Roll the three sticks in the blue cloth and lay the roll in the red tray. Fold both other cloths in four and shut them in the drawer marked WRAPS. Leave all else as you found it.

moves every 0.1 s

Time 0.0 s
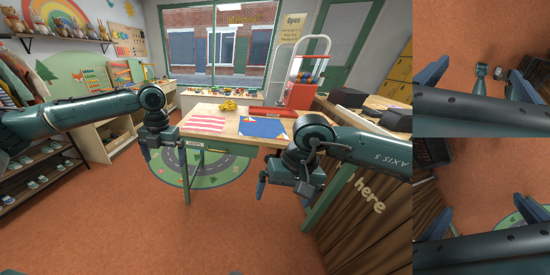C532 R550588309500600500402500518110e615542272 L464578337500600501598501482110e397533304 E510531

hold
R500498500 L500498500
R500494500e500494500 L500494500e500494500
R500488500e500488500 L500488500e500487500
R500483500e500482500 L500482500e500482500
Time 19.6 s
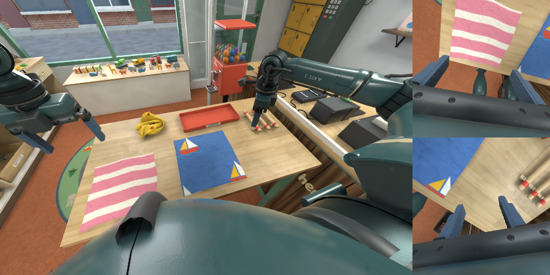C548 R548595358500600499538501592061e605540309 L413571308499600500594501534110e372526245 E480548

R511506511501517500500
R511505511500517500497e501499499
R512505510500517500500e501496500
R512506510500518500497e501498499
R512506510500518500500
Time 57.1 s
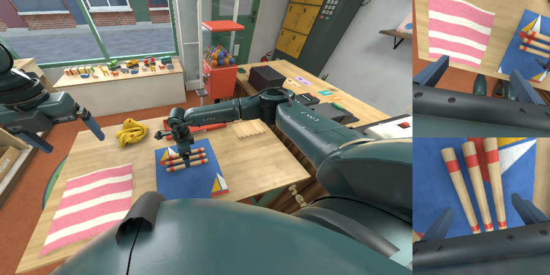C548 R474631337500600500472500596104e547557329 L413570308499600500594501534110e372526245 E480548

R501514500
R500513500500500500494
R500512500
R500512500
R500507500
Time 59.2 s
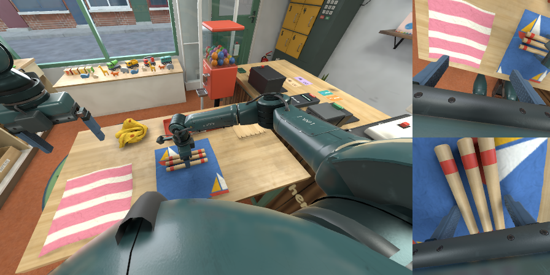C548 R474637338501600500472500596080e546560328 L413570308499600500594501534110e372526245 E480548

R500497500500500500497
R500497500
R500497500500500500497
R500497500
R500496500
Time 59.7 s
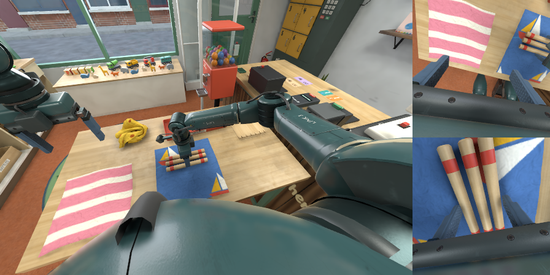C548 R474635338501600500472500596074e546559329 L413570308499600500594501534110e372526245 E480548

R500493499
R500489499
R500488500
R500487501
R500487500
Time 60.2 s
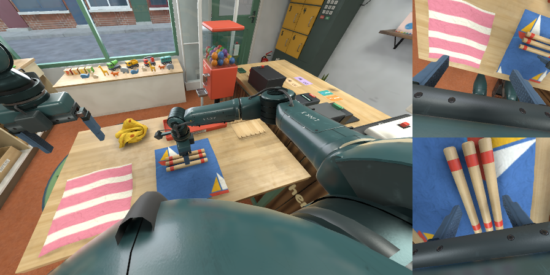C548 R474629338500600500472500596074e547556329 L413570308499600500594501534110e372526245 E480548

R500488500
R500493500
hold
R500499500500500500497
hold
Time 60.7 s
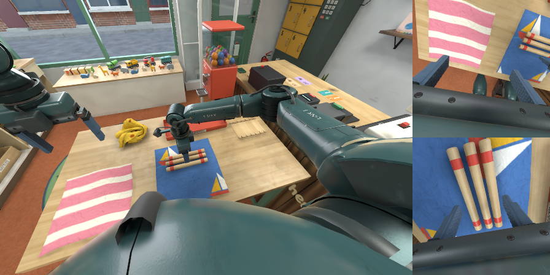C548 R474626337501600500472500596071e547555330 L413570308499600500594501534110e372526245 E480548

R500500500
R500501500500500500497
hold
hold
hold
R503499505500500500497 L505509507500507500493
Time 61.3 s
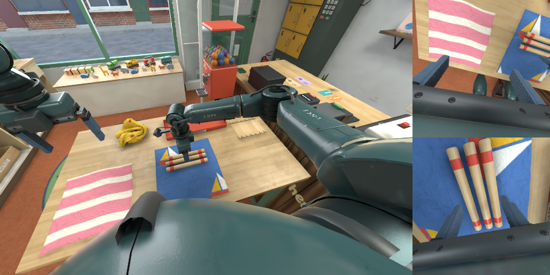C548 R474626337501600500472500596068e547555330 L413570308499600500594501534110e372526245 E480548

R507499511 L511518515500515500485
R509499514500500501497 L513522518500518500500
R509499513 L513522518500518500487
R510499513500500500497 L512522517500517500500
R509499513 L513521518500517500493
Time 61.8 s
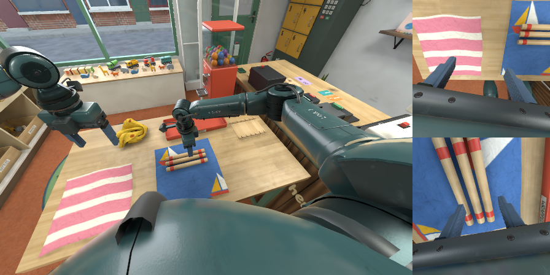C548 R479626344500600500472500596059e551554330 L419581316499600500600501505087e376531254 E480548

R509500513500500500497 L513521518500517500500
R509500513 L513521518501517500492
R509499512500500500497 L513521517501517500500
R509499512 L513522517500518500493e513507517
R510499513500500500497 L512522518500518500500e513507516
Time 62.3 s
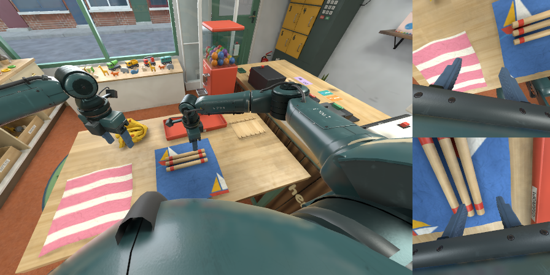C548 R483625351500600500471500596053e554553330 L426593326499600500596500472065e383536264 E480548

R510500513 L512521518500517500493e514508517
R509499512500500500497 L512521517500517500500
R509499512 L513521518501517499492
R509499513500500499497 L513521518501517499500
R508500513 L512521517500517500496
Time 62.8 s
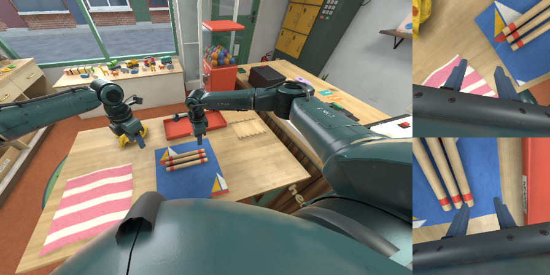C548 R488625358500600500472500596044e557553330 L433604335501600500582499443050e391541273 E480548

R505502510500500500497 L511521515500517501500
R503505507 L510522514501516500496
R502507505500500500497 L509522513501515500500
R501507505 L509523512500515500496
R500507505501500500497 L510523513500516500500
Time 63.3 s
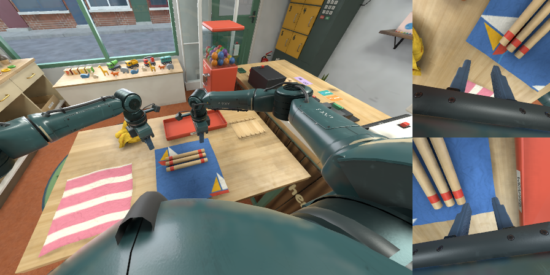C548 R490627362500600500472500596038e556554330 L438616343500600499562499421038e401548279 E480548

R500506505 L510523513501516500496
R501506505500500500497 L509522513501515500500
R501506505 L509522512501515500496
R501507505 L509522513500516500500
R501506505 L508520512500515500500
